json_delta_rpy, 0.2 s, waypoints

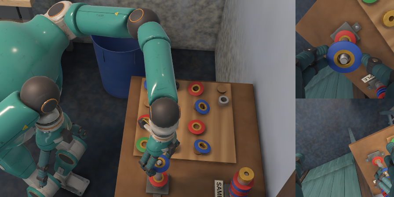R 393 -194 299, 0 0 -100, 0 100 0, 126, tips 0 -75 146, 12 74 147, -12 74 147. L 573 -24 146, -1 -2 -100, 36 93 -2, 49, tips 0 34 145, 12 -32 147, -12 -34 147. Base. Camera 768 -486 1089, -28 54 -79, 88 47 1

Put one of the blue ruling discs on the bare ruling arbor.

{"right": {"position": {"x": 0.1, "y": 0.0, "z": 0.0}}, "left": {"position": {"x": -0.2, "y": -0.1, "z": -28.3}, "rotation": {"roll": -0.3, "pitch": 0.4, "yaw": -0.4}, "grip": 0.27, "thumb": {"thumb_x": 0.0, "thumb_y": -13.1, "thumb_z": -2.9}, "index": {"index_x": 0.0, "index_y": 10.7, "index_z": -1.9}, "middle": {"middle_x": 0.0, "middle_y": 11.8, "middle_z": -2.2}}, "base": {"forward": -0.1, "left": 0.1, "turn_left": 0.0}}
